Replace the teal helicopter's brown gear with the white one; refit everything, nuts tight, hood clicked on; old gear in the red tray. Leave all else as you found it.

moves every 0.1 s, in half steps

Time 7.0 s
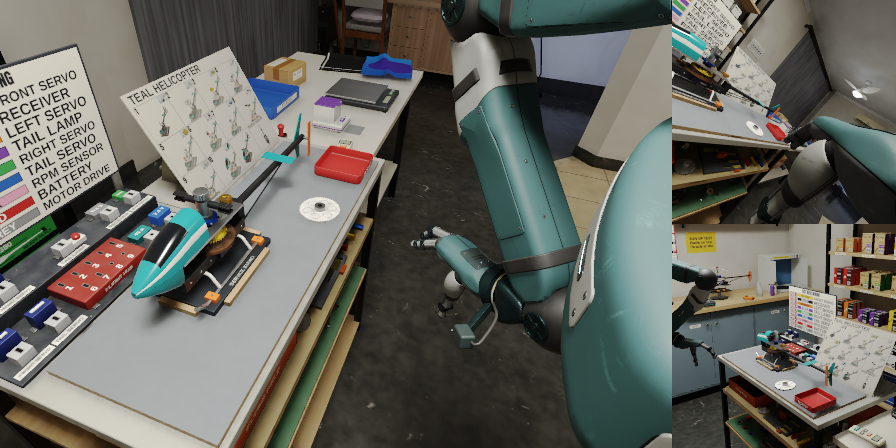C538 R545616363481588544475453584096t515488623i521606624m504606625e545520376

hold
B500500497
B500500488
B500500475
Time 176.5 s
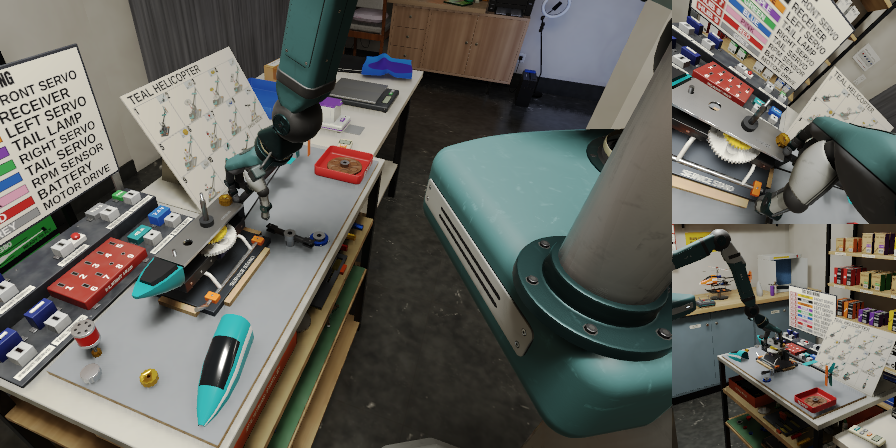C538 R465615407500600500420500560045t516503624i513584625m506543574e516481373

R495502487500496500500i503505500
R491502484i503506500
R488502485i504507500
R484500484500496500500i505507500
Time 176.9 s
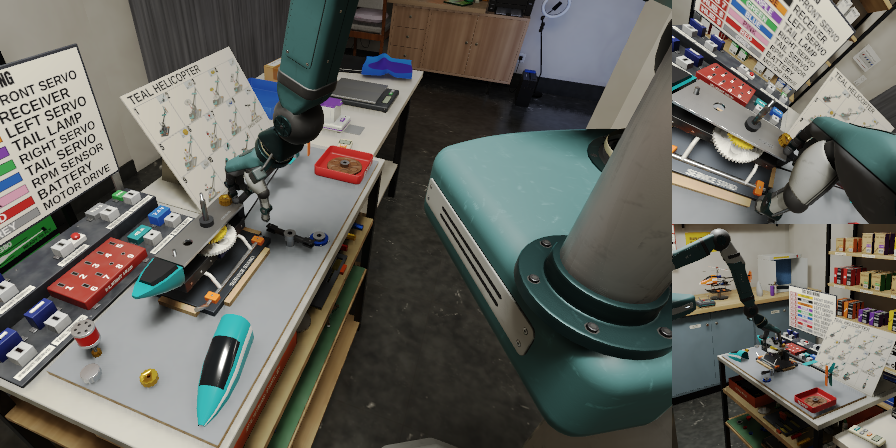C538 R465615405499600500420499560046t516503624i512586625m506543574e516480373

R498500499501498498500i506508500
R497500501i506509500
Ri505509500
Ri504509499
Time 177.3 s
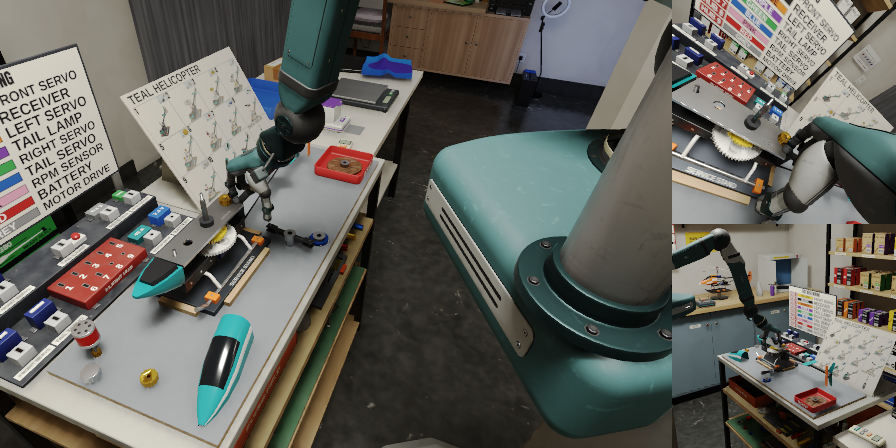C538 R466615406500600500420500560047t515503624i516587626m506543574e516480373

Ri504510499
R491502496
R493500496t500503498i500501494
R503500495t501509491i500492482
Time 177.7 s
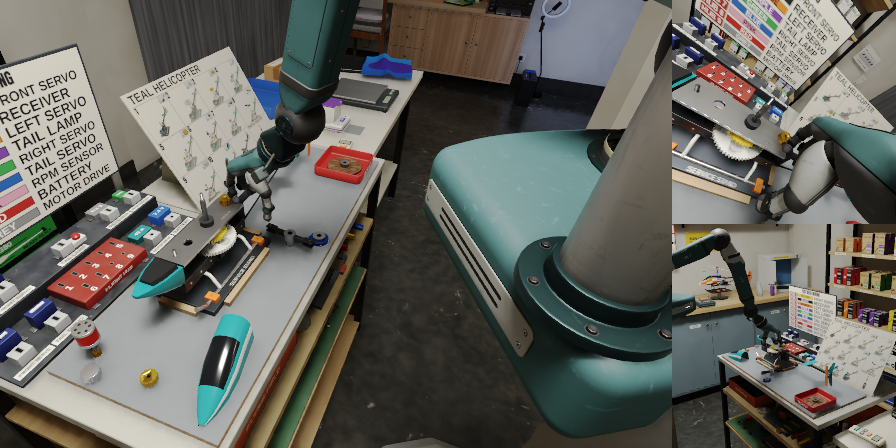C538 R466615406500600500420500559044t516506623i516586622m506543574e516480373

R512488493500500500500t500512483i500491483
R512458496t500508494i499500502m500500499
R505434496t498498498i499502502m500501500
R497434491500498500500t500498498i500499498
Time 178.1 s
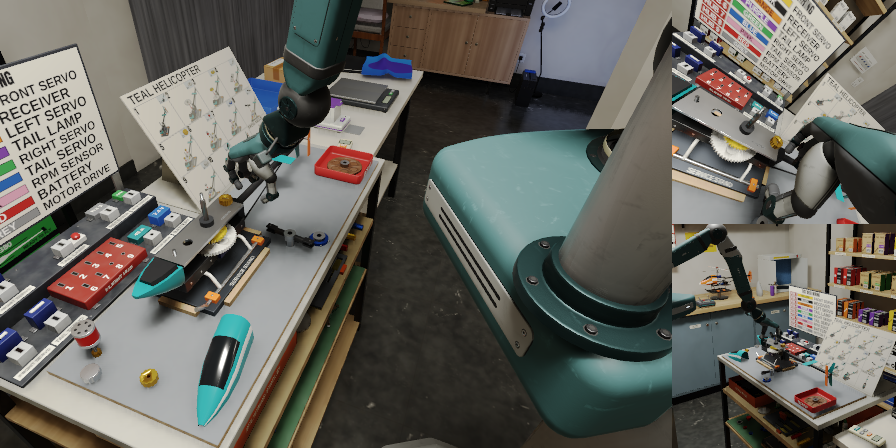C538 R467606405500600501420499560034t515514614i515581615m506544574e519473371

R489450473498494499500t500501498i501495494m500500499
R473476443498486499500t500505498i501494496m500500497
R460498413500480500500t500502496i500499497m500500501
R449514390500474500500t500499500i500501500m500500501
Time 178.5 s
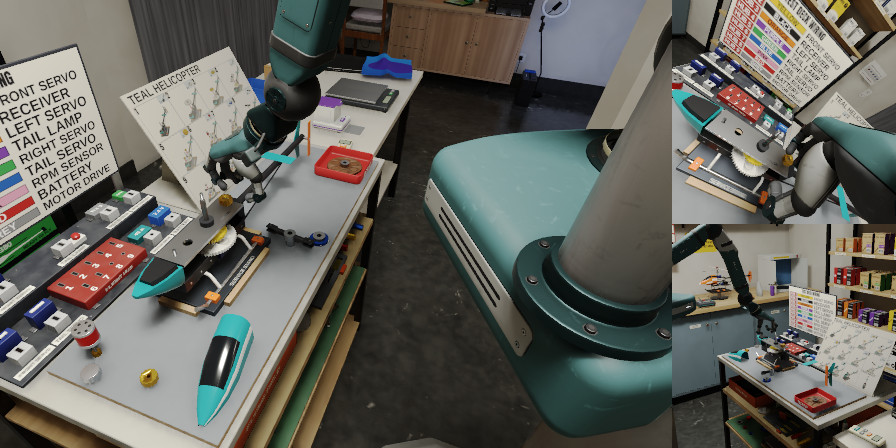C538 R462602392500600501414500551028t516517609i516576609m506544573e519468364

R444522380500472500500t500498498i500502499m500500502
R442528376500470500500t500500498
R443532374500470500500
R444538372500472500500
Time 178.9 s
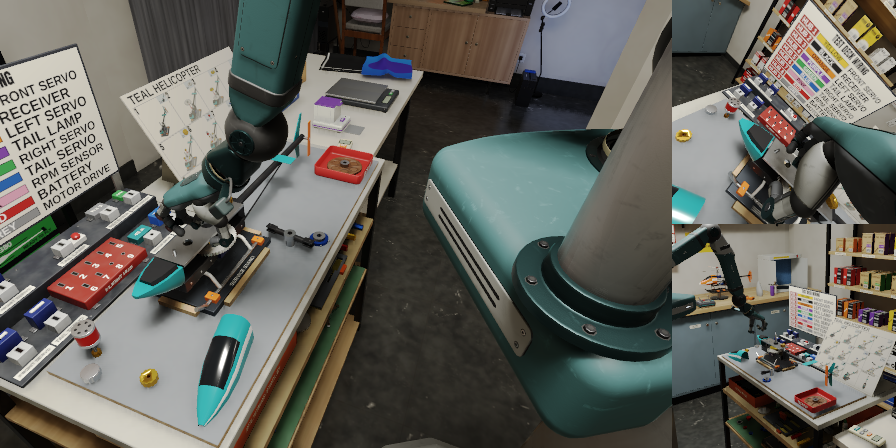C538 R450608367500600501405500531029t516516608i516578608m506544574e510472352

R445544375499474502500t500500499
R446552376499474502500
R449560383500474500500
R454572394500478500500
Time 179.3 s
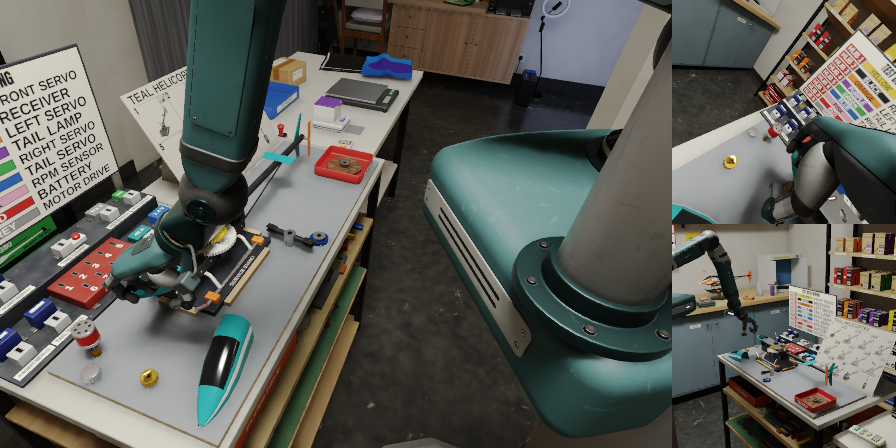C538 R440619343500600501401500513029t516516607i516578608m506544574e501482340

R463584412499482502500
R476592443499490502500
R490590472
R498574489
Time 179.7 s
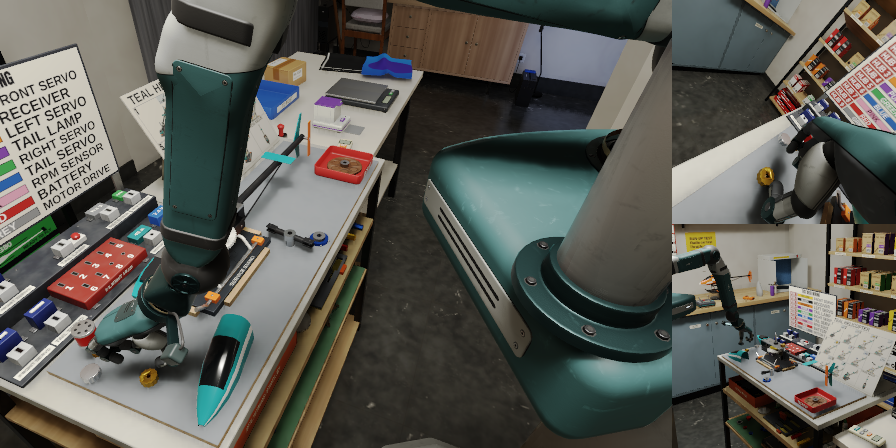C538 R435637333500600500400500507029t516516607i516578608m506544574e494500333

R499554497
R500528500
R500510500500500500500
hold
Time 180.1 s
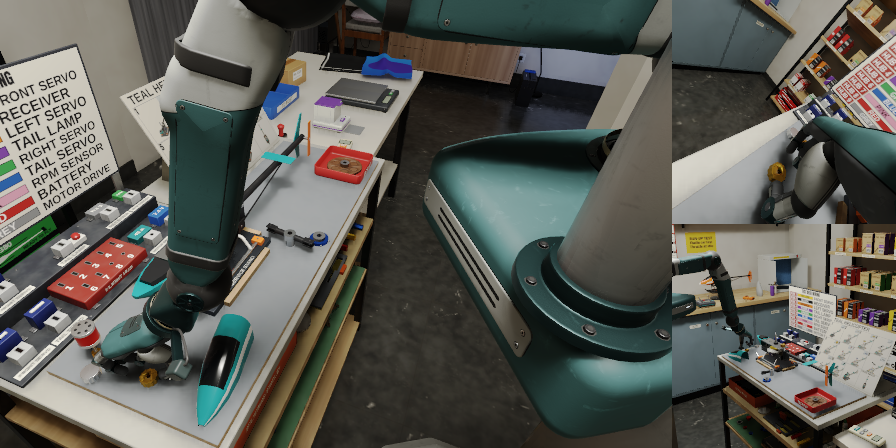C538 R435642333500600500400500507029t516516607i516578608m506544574e493507333

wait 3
R501498503
hold
hold
R502500501
hold
Rt500501500i500499500
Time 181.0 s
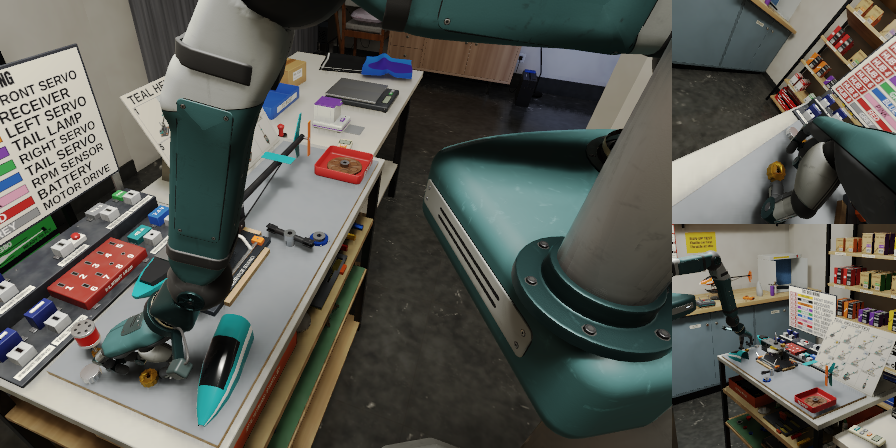C538 R435642333500600500400500507029t516516607i516578608m506544574e493506333

R502508501t501505500i501496500
R504520505i501495500
R503526507500502500500t501505500i501495500
R499520504i500495500
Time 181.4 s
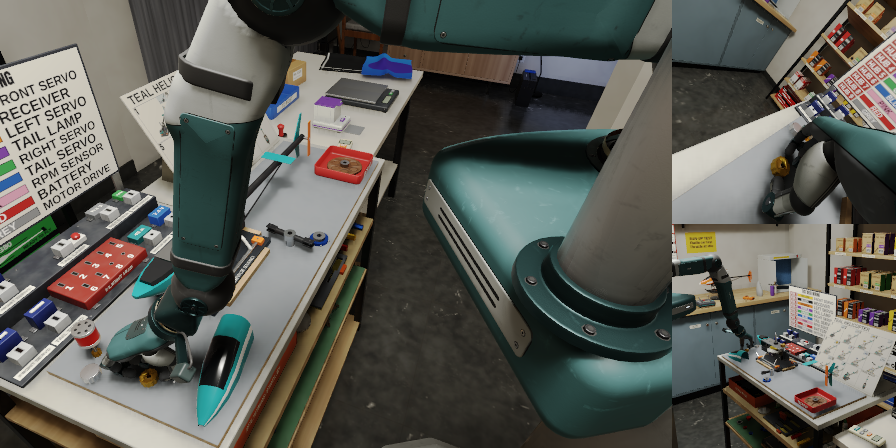C538 R436646334500600500400500508021t517522607i517572608m506544574e493510333

R502512501i500495500
Ri500495500
Rt500503500i500495500
Ri501495500
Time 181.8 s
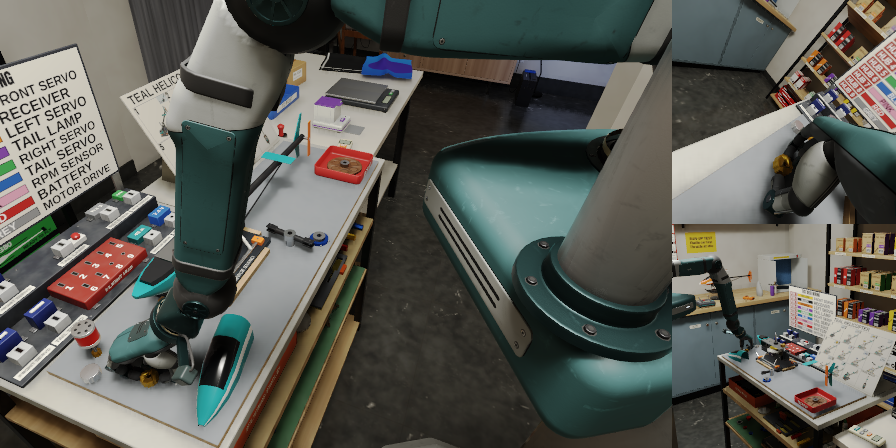C538 R436647334500600500400500508015t517524607i517566608m506544574e493511334

Rt501504500i501495500
Rt501504500i501494500
Rt500500499i500499499
Rt499502498i500497497m500500499
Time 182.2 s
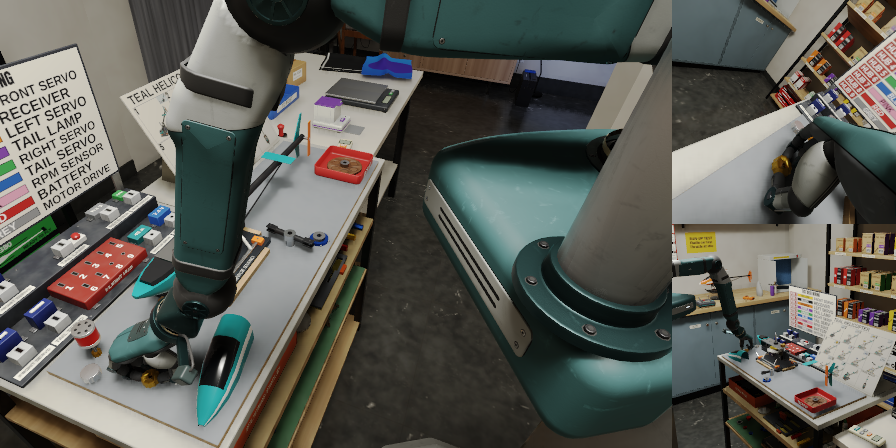C538 R436647334500600500400500508013t517526607i518563608m506544574e493511334

Rt500504498i501495497m500500497
Rt500505498
Rt501506498i501493498m500500497
R500478500t500505498m500500497
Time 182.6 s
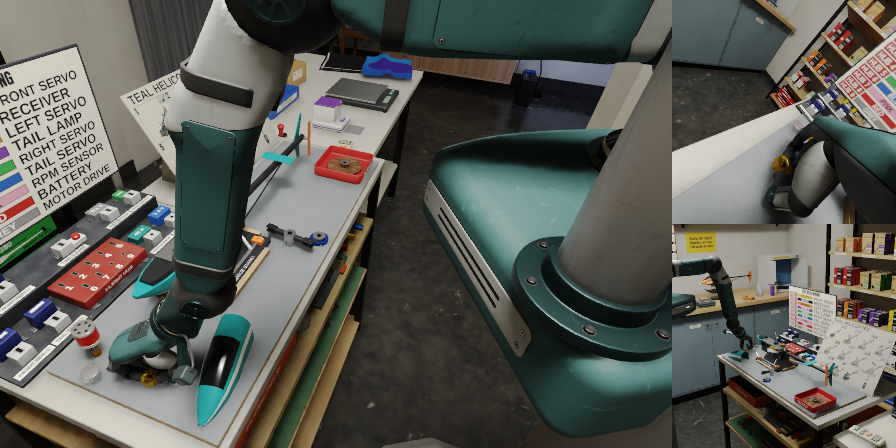C538 R436647334500600500400500508011t518528607i518563608m506544571e493511334

R500446500m500500497
R500416500m500500497
R500400500
R502402508500502500500m500500497
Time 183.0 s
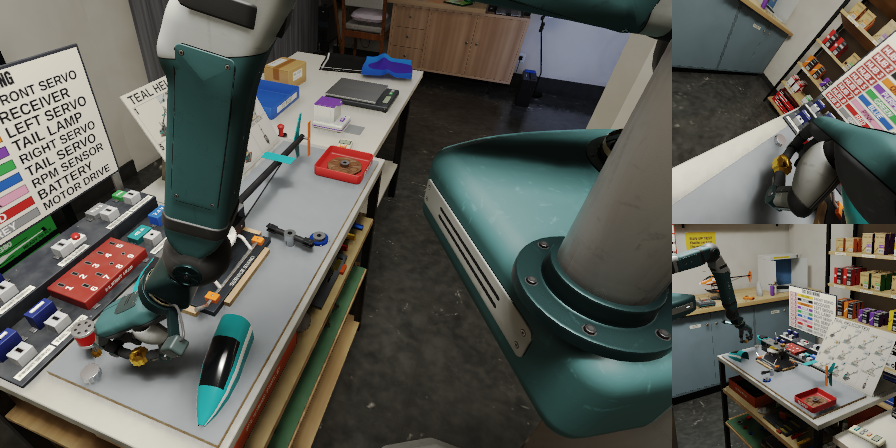C538 R436630334500600500400500508010t517528607i518564609m506544567e495497333

R501414520500504500500
R504432551500510500500m500500497
R505448585501516498500
R507464611501522498500
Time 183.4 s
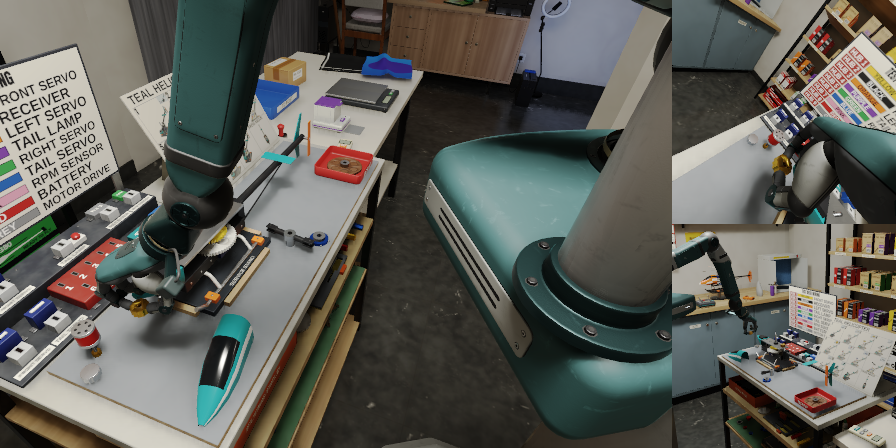C538 R436616347500600501401500516010t517528607i518564609m506544564e500484339

R506476623500524500500i502492496m500501498
R508486617500524500500
R507492604500520500500
R508498585501516498500
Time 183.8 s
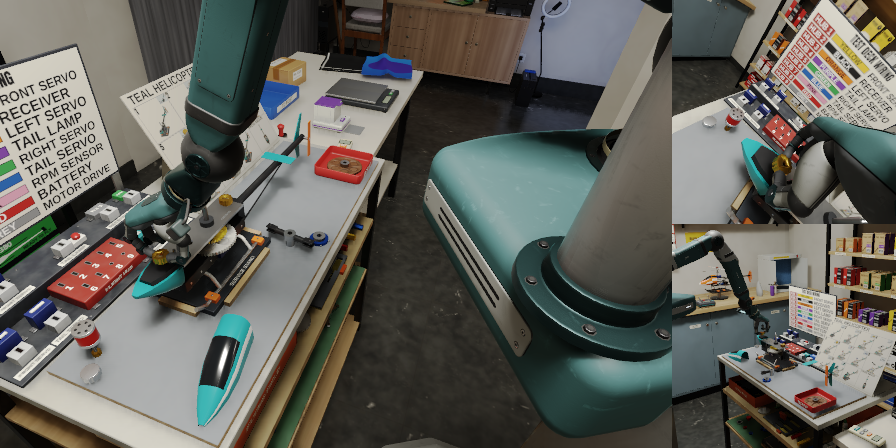C538 R438614369500600500405500531011t517528607i518563608m506545562e503482350

R505502567501512498500
R503502541
R502502518
hold
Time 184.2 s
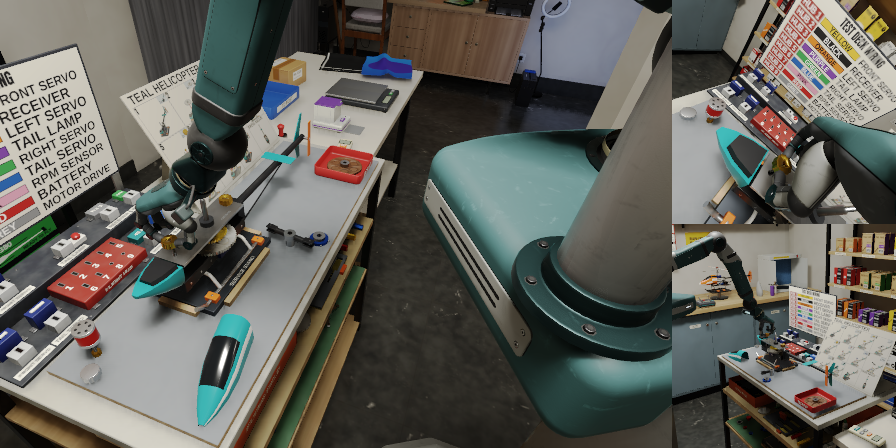C538 R438614376501600500406500535011t517528607i518563608m506545562e504483355

hold
R504504501
R506508502501502503500
R504512501
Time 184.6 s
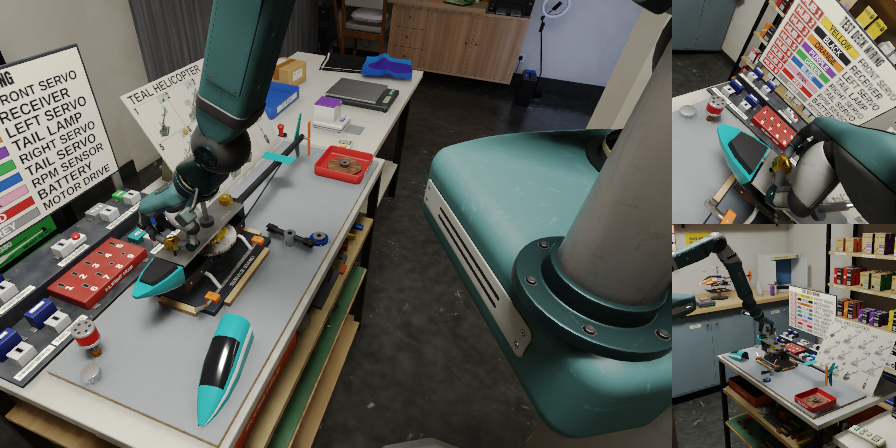C538 R439615376499600500407499536011t517528607i518563608m506545562e504484355

R503514499
R500514500
R500514500
hold
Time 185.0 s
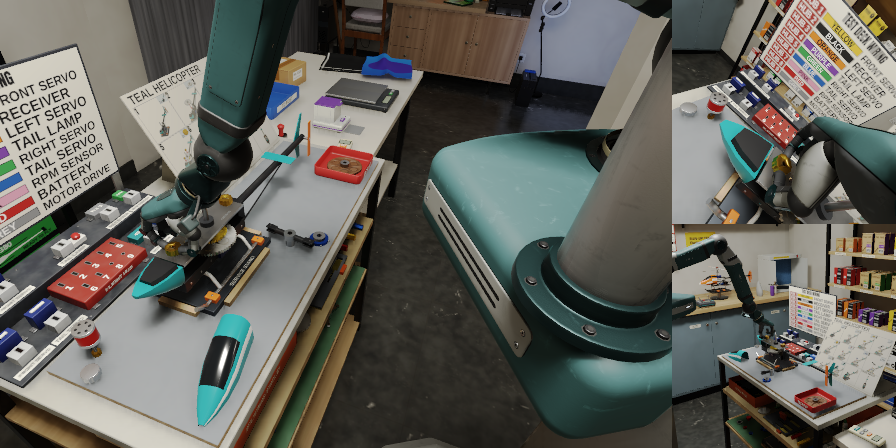C538 R439618376499600500407499536011t518528607i518563608m506545562e503486355

hold
R502500501t499503498i500494497
Rt500501499i500498499
Rt500499500i500501500
R504498501t499496500i500503500
R506500499t499494502i500505500
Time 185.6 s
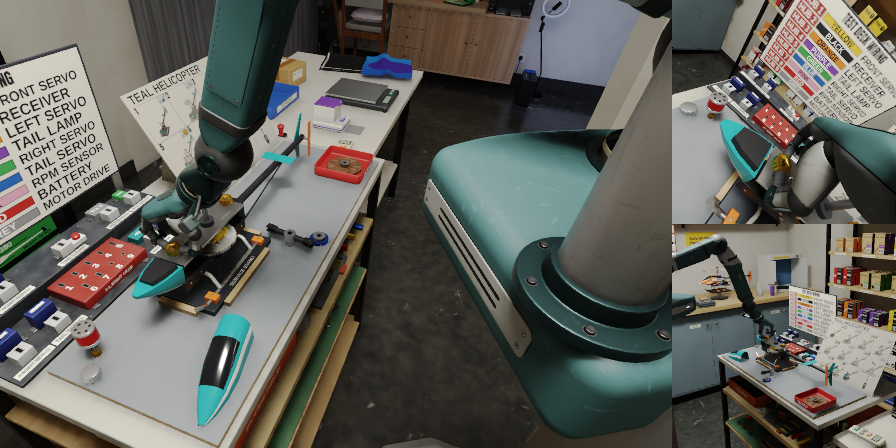C538 R439618376499600501407499536014t518527607i518566608m506545562e503486355

R504500498t498485504i498517502m500499505
R505500496t498484512i497529515m500499506
R506498495t498484515i498518516m500500506
R506498495t501490511i500505509m500500506
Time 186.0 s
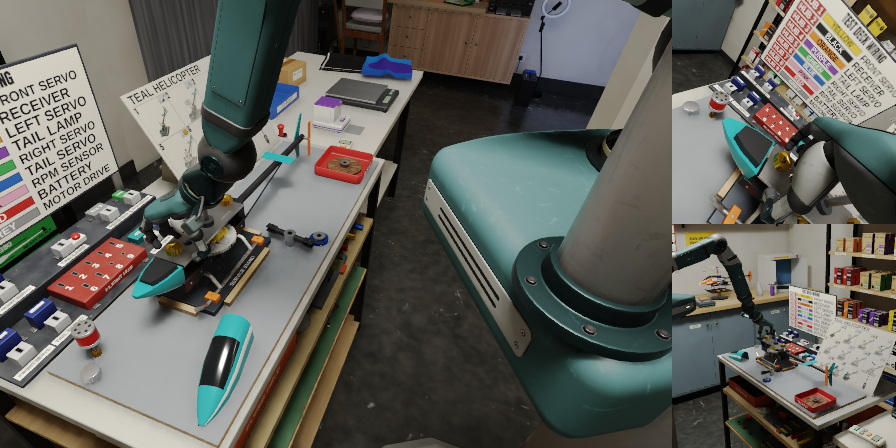C538 R440618376499600500407499536045t515508619i515593623m506544568e504486355

R508496496t500496505i500498503m500500506
R511494495t500499502i500499501
R514492493t500499500
R516490491t500499500
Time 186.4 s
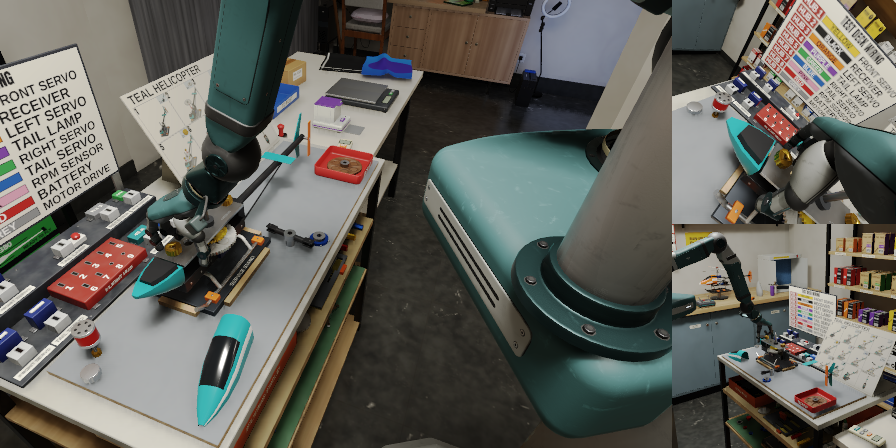C538 R442617375499600500407499536049t516504625i515593625m506544574e504484355

R518490491
R521492490499498497500t499500500i500497500
R523496491i500499500
R522498500500502500500
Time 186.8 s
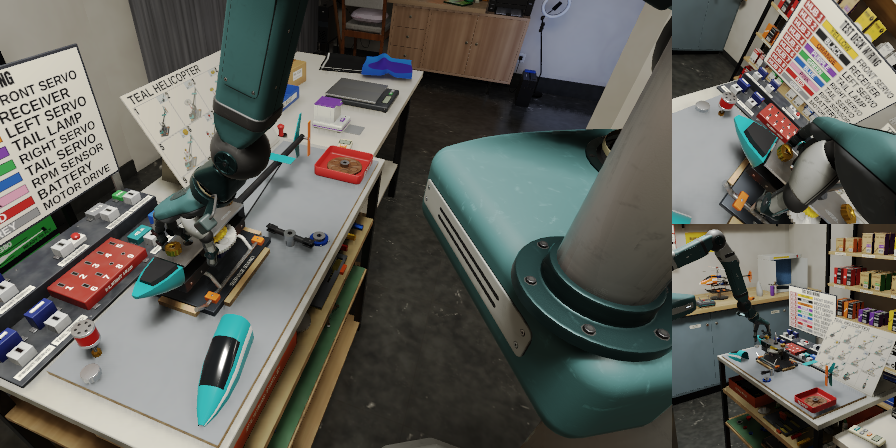C538 R446615373500600500406500535051t515503624i515595625m506544574e505481354

R522498510500504500500i500495501
R523498513500504500500i500491501
R524500507i500489501
R521500497i500489501
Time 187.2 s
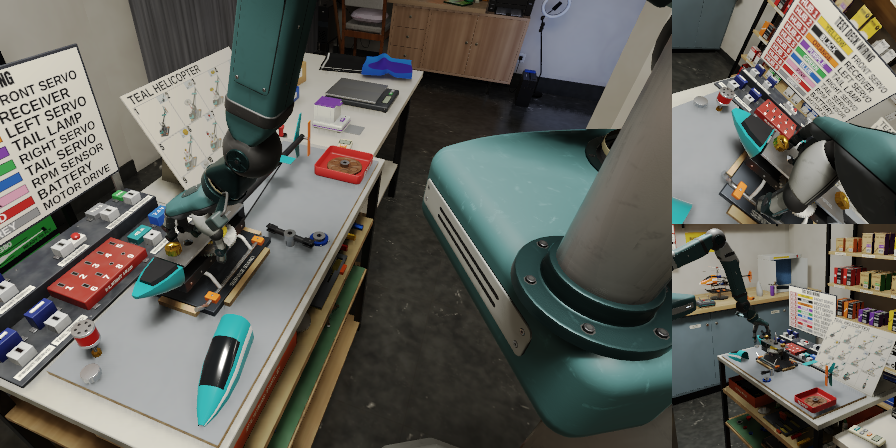C538 R450615375500600500407500537051t515504624i514595625m506544574e506480356

R515500486i501490501
R507500478500496500500i502492501
R499500473500494500500
R490500469500492500500i503498501
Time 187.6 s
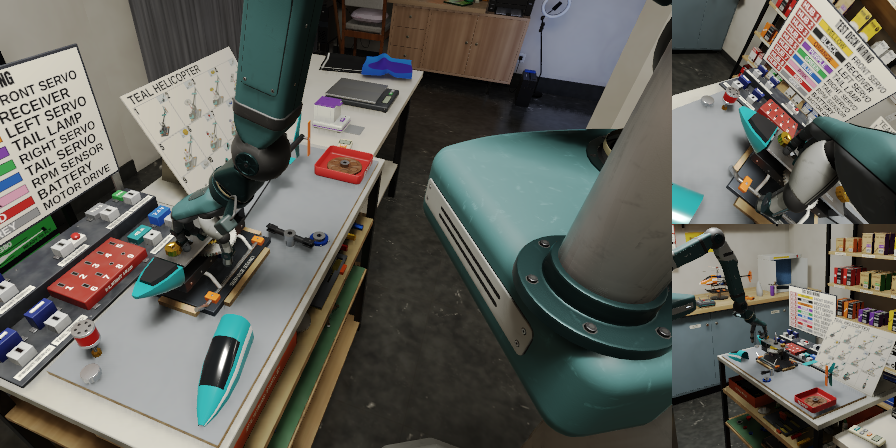C538 R452615372499600500407499536045t515504624i514583625m506544574e506479355

R481502468500492500500i503503501
R477502477i502507500
R476502489500496500500i501509500
R480500501i500508499
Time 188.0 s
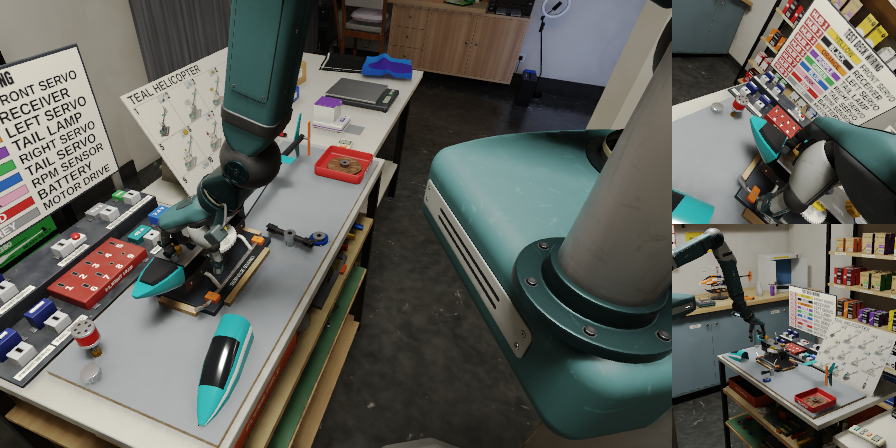C538 R448615367499600501405499532046t515504624i517585626m506544574e505480352

R487498513500502500500i500508499
R496500524500504500500i500507499
R500500532500506500500
R510500536500508500500i496505499
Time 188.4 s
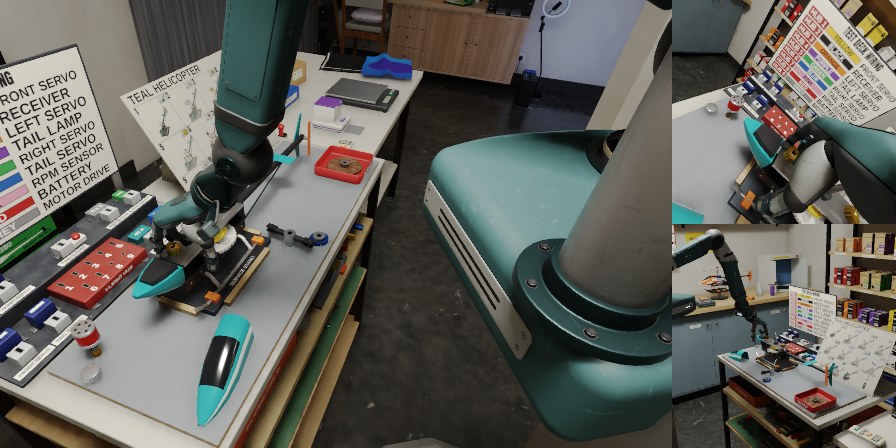C538 R446615370500600501406499533050t515504624i520594625m506544574e505481353

R519500532498508499500
R524500521500506500500i496495500
R525500510500504500500i497492501
R521500497i499492501
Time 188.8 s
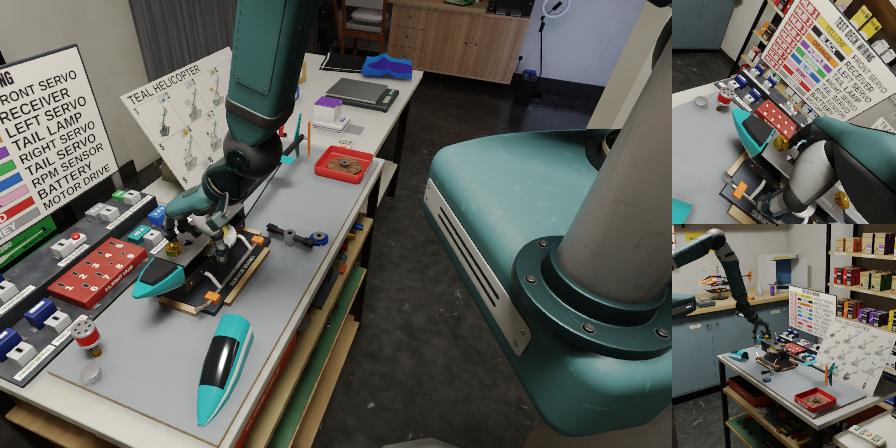C538 R450615375500600500407499537051t515504624i514596624m506544574e506480356

R515500488500498500500i500492501
R507500478i501493501
R501500474500494500500i502493501
R491500467500492500500i503495501
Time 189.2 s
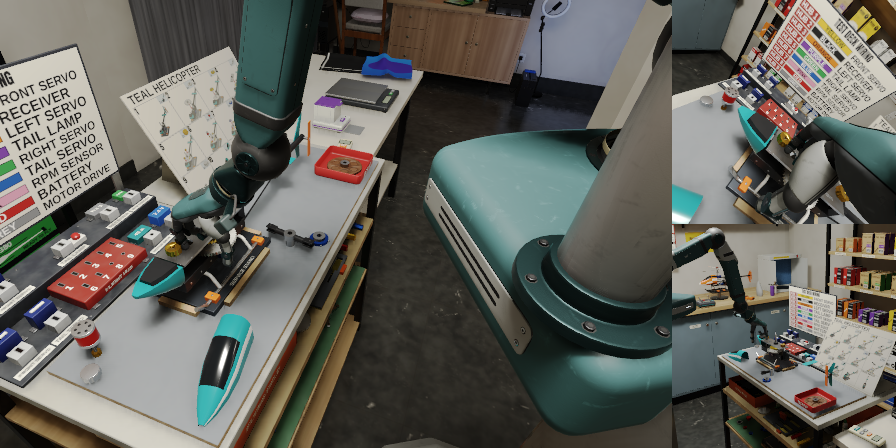C538 R452615373499600500407499537047t515504624i512587625m506544574e507479355

R480502465501492498500i504500501
R474502470501492498500i504505500
R474502485i503509500
R480500501i501510500
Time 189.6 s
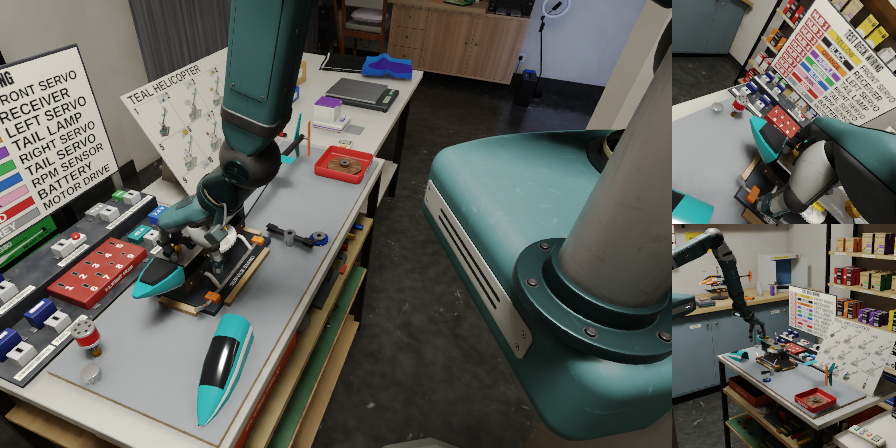C538 R448615367500600501405499532046t515504624i517585626m506544574e505480352

R488500514500502500500i500507500
R494500523500504500500i499508499
R499500530500506500500i499509499
R504500527i496506498
